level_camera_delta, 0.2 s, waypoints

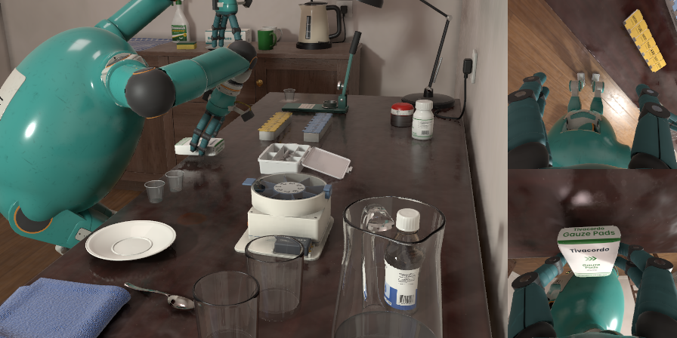R -131 410 1356, -41 90 13, -28 1 -96, 67, tips 0 -45 146, 12 40 147, -12 40 147. L -82 226 1739, 0 100 0, 47 0 -88, 126, tips 0 75 145, 12 -74 147, -12 -74 147. Camera 453, -1 33 94, 100 3 0

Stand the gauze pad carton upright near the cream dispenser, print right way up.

R515473487496500487485t500506500i500495499m500495499 L500500500
